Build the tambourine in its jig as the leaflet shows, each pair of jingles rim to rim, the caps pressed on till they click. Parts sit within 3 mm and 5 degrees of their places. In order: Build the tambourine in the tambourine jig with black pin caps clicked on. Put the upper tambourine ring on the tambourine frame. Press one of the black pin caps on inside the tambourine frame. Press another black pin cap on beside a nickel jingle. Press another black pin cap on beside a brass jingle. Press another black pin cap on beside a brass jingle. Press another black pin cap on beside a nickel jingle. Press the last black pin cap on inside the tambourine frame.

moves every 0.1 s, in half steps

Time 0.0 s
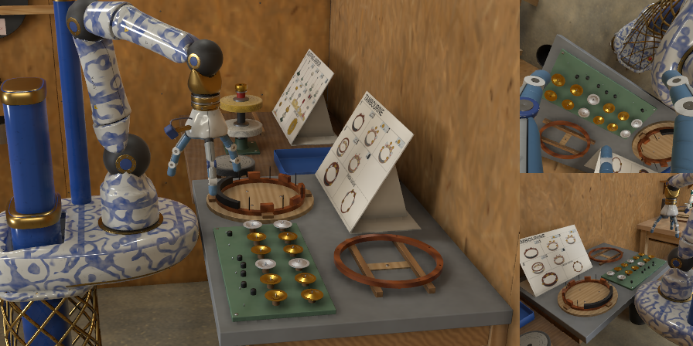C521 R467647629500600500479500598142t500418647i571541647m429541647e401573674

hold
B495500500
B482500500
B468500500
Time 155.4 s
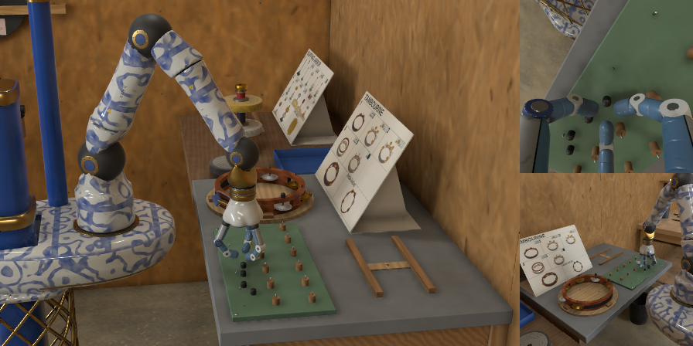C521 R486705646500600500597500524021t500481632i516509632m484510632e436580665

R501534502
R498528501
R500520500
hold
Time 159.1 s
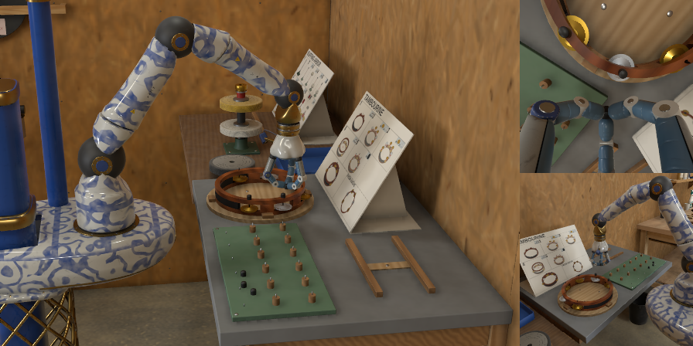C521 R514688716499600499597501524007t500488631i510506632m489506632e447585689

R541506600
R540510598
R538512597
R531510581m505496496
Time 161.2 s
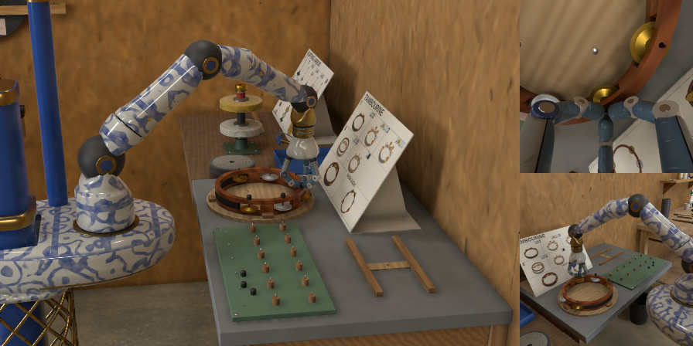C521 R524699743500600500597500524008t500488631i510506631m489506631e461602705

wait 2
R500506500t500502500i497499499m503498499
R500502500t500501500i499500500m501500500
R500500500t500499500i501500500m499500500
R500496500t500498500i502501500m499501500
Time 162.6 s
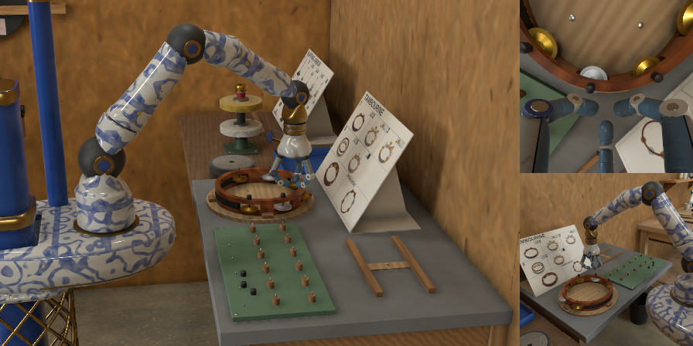C521 R517691722501600500597499524021t500481632i516509632m484509632e452590694

R461492393
R461496393
R461498393
R463500392
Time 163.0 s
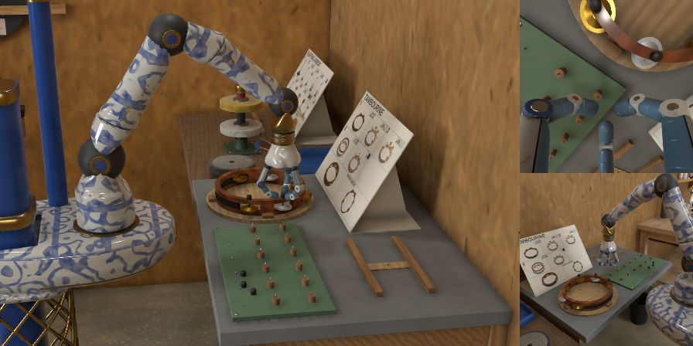C521 R509690699501600500597499524021t500481632i516509632m484509632e444583685

R463504392
R461506393
R461508393
R461512393
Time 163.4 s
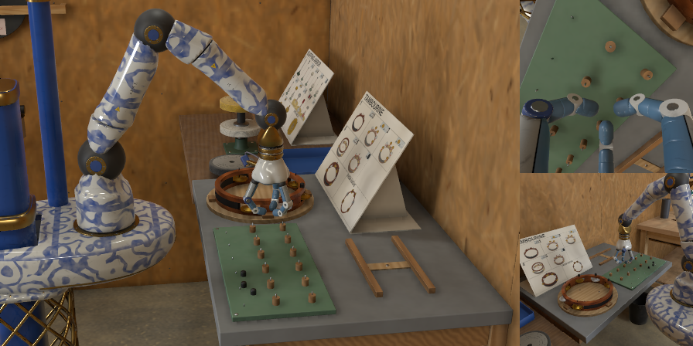C521 R501692677500600501597499524021t500481632i516509632m484509632e437579677

R462514395
R462516395
R462518395
R462522397
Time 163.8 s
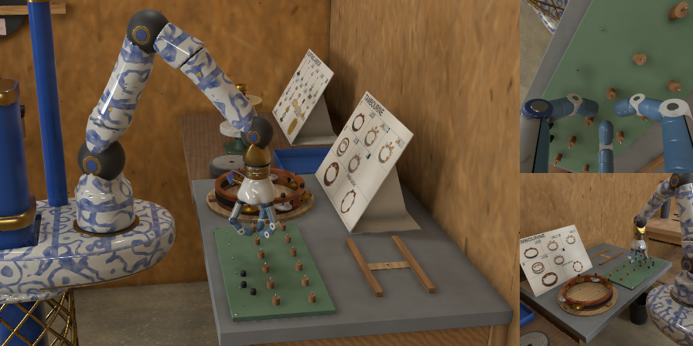C521 R493696655500600501597500524021t500481632i516509632m484509632e434578670

R465522398
R466522408
R474516428
R482510455
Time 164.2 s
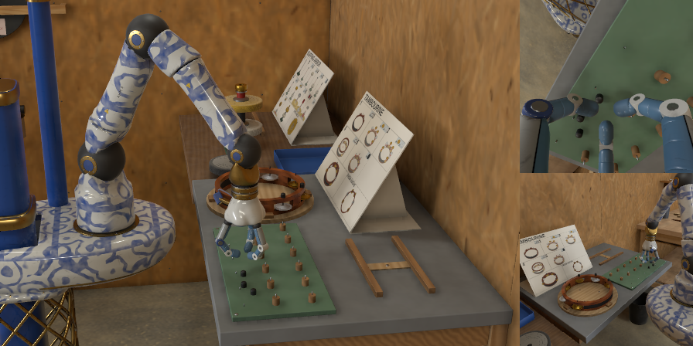C521 R487699639500600501597500524021t500481632i516509632m484509632e435580663

R491504478
hold
hold
hold
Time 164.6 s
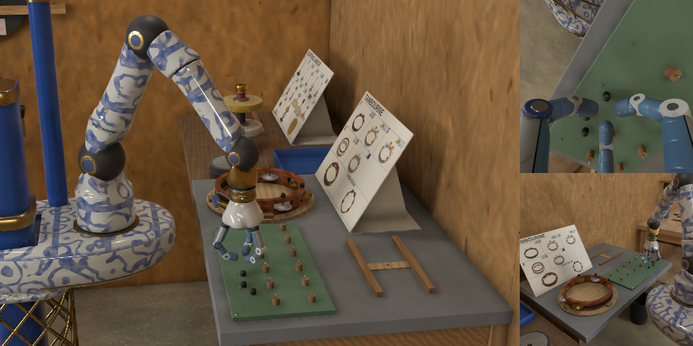C521 R486700636500600500597500524021t500481632i516509632m484509632e435580662

R502516499
R502534499
R501540502
R501536502
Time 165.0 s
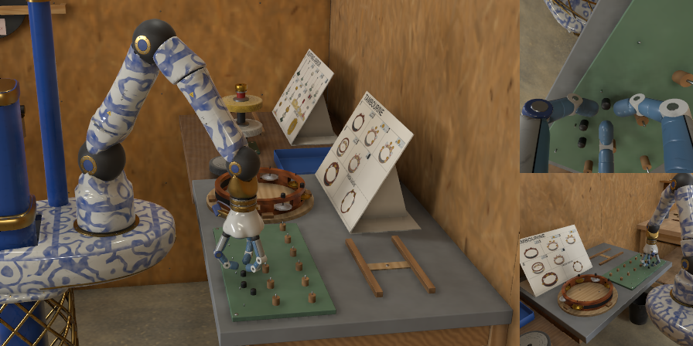C521 R486706636500600500597500524021t500481632i516509632m484509632e438582661

R500526500
R500518500
R500510500
hold
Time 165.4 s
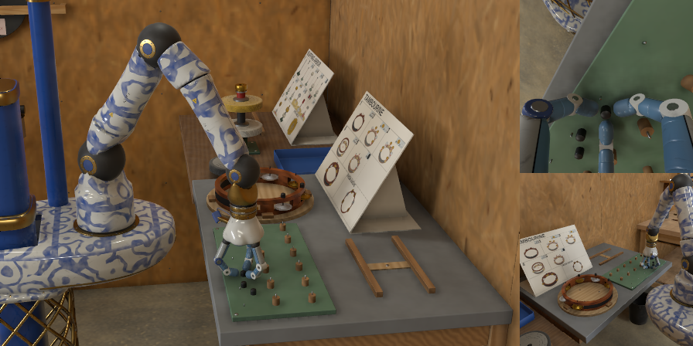C521 R486710636500600500597500524021t500481632i516509632m484509632e441584659

hold
Rt500503500i498499500m502499500
Rt500505500i496498500m504498500
Rt500505500
Rt500504500i496498500m504498500
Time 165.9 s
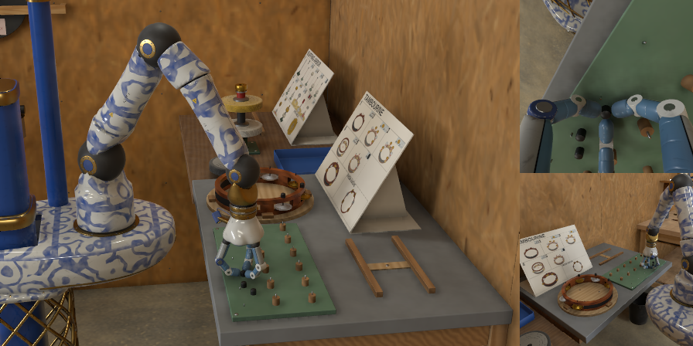C521 R486710636500600500597500524014t500485632i513508632m487508632e441584659

Rt500504500i496498500m504498500
Rt500504500i496498500m504498500
Rt500500499i499499499m501499499
Rt500501498i497498497m503498497
